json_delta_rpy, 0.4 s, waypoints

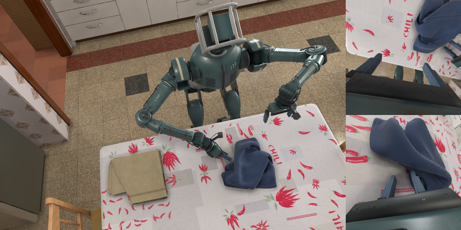R 495 -80 32, 36 64 -67, 82 13 56, 39. L 441 176 240, 0 0 -100, 0 -100 0, 110. Base. Camera 997 -340 1404, -52 2 -85, 22 97 -11

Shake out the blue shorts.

{"right": {"position": {"x": -1.6, "y": 4.8, "z": -1.5}, "rotation": {"roll": 3.4, "pitch": 12.6, "yaw": -10.5}, "grip": 0.38}}
